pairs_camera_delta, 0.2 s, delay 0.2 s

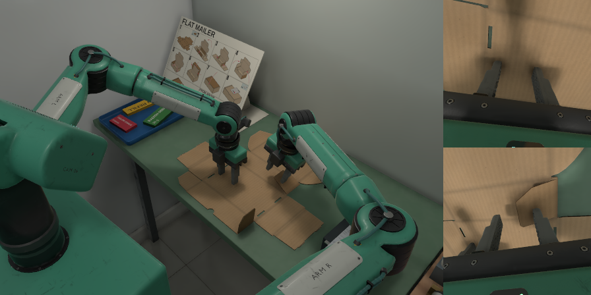R 160 72 1119, -13 62 77, 66 64 -39, 46. L 19 83 1153, 2 76 64, 68 46 -57, 46. Base. Camera 826, -3 -76 -65

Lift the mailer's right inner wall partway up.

R: position x=+7 y=+34 z=-67 rotation rx=-4.4 ry=+2.4 rz=-2.7 | L: position x=+0 y=+11 z=+9 rotation rx=-0.4 ry=+0.1 rz=+0.1 grip=-1 | base forward=+0 left=+0 turn_left=+0.0
